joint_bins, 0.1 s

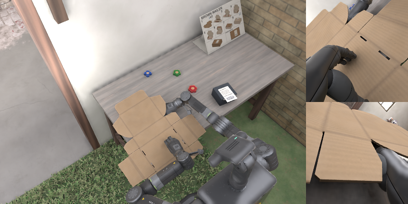R joints 63 12 -26 33 90 -72 -85, 653 -101 753, 11 41 -91, 24 87 42, 29, tips 55 104 74, 27 143 97, 4 153 102, -17 144 98, -40 121 88. L joints 57 22 -81 124 5 -91 73, 421 -23 794, 24 -6 -97, -94 24 -25, 96, tips 15 12 123, 21 -106 124, 3 -109 124, -13 -107 122, -28 -104 102. Torso joints 217. Base. Camera -36 419 2153, 49 -32 -81, -59 -81 -3

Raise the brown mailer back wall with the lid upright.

130 127 128 123 129 126 125 78 128 128 128 128 128 128 128 128 128 128 128 128 128 128 128 129 126 132 125 138 126 125 235 128 128 128 128 128 128 128 128 128 128 128 128 128 128 128 128 128 128 128
